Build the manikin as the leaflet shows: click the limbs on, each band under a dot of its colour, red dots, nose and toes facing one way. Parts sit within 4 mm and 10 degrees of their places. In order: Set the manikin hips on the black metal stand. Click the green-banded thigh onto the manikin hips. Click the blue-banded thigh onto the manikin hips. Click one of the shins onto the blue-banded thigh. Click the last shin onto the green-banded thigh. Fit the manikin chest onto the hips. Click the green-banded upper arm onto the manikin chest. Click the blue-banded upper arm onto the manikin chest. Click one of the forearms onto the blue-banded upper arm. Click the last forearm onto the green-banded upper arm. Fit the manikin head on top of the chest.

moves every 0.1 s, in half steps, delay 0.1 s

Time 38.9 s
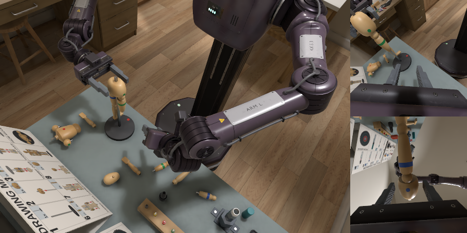C554 R481647375576500435565500576068e451613495 L511671354468566568591542502039e596597350

R509498499500500500460 L566536459455542492500
R502498503 L562532457457542491500
L556530454457542491500
R501498502500500500460 L550530453457542491500e462478519
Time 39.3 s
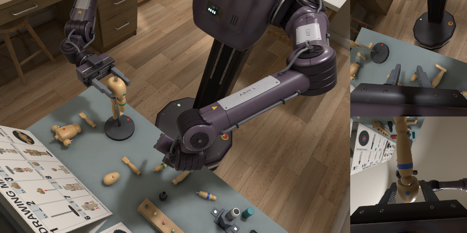C554 R482647375576500435565500576047e451613494 L524679343491587548587530460039e590585353

R503498500500500500460 L543528453459540490500e470494513
R503498500500500500490 L536524458463536489500e471508511
R503498500500500500490 L528522463469532490500e476514507
R503498500498500501490 L519528472474526494500e483512504
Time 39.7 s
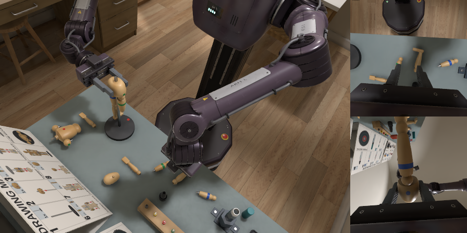C554 R482647375576500435565500576047e451613494 L532684333509597521573509432039e586585355

L513534481479518495500e487520502
L511534492488510496500e492528499
L508528501e492530499
L505516504e493518500
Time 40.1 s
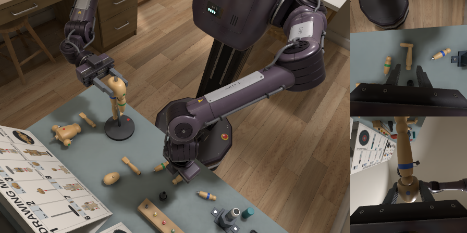C554 R482647375576500435565501576047e451613494 L534691330513599511566500425039e586589355

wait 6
L504500502
R504498499 L506500501
hold
hold
L506520501
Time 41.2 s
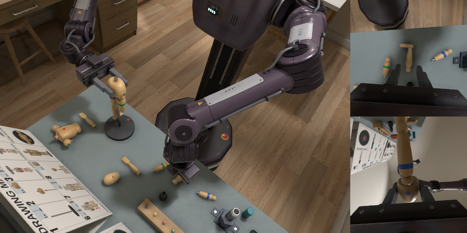C554 R482647375576500435565501576047e451613494 L534692330513599511566500425039e586589354

L507540503
L509544503e493542500
L508540504e496542498
L508532504e494530502
